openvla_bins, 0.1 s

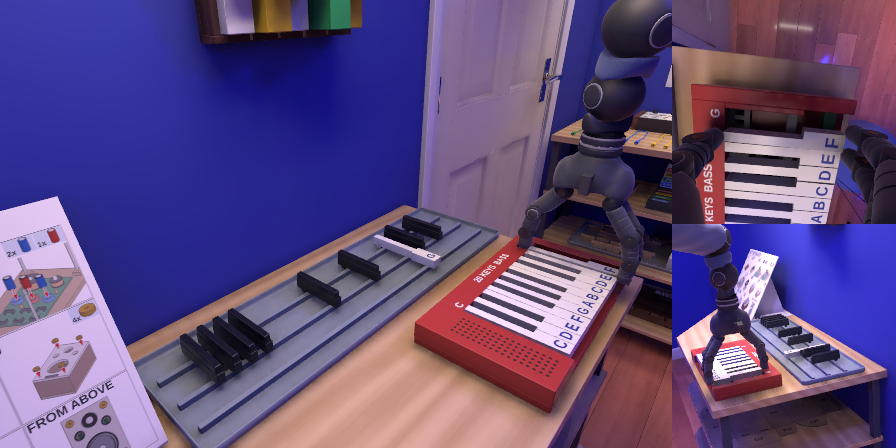R 408 49 750, 2 90 44, 76 27 -59, 140, tips 0 -82 177, 15 81 178, -15 80 179. Base. Camera 438, -3 -90 -43

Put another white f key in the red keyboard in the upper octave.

128 128 128 128 128 128 241 128 127 128 128 129 128 128 129 128 128 128 128
